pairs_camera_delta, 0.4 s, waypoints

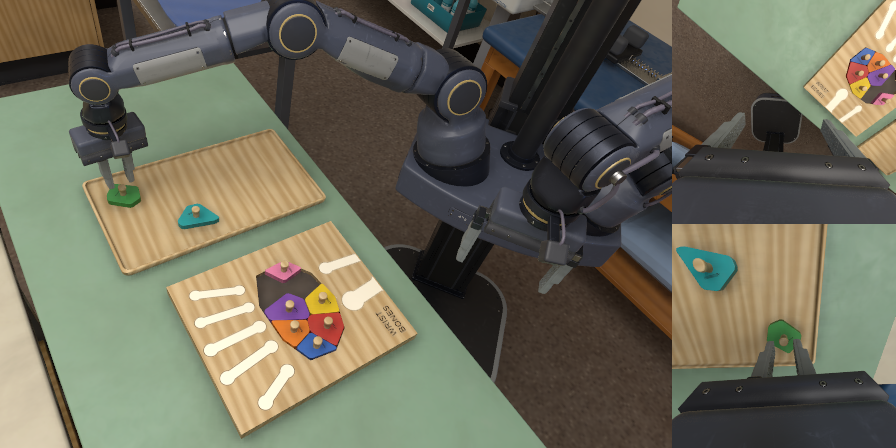R -400 -86 943, -15 63 76, -80 38 -47, 26. L 237 61 720, -15 63 76, -93 -36 11, 110. Base. Camera 787, 16 -63 -76

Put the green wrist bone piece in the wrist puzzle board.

R: position x=-4 y=+17 z=+21 rotation rx=-0.1 ry=-0.2 rz=+0.2 | L: position x=+0 y=+0 z=+0 rotation rx=+0.0 ry=-0.1 rz=+0.0 | base forward=+0 left=+0 turn_left=+0.0
